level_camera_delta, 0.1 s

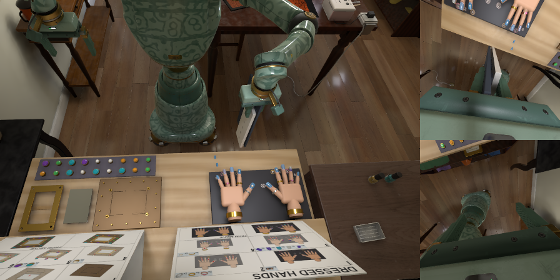R -399 548 595, 1 100 6, -100 1 -6, 110. L 173 643 448, -1 100 2, -99 0 -17, 24. Base. Camera 1682, 5 88 47, 100 -5 0

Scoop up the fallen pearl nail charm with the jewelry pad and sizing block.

R500500500 L523500468499506499490 B500500500
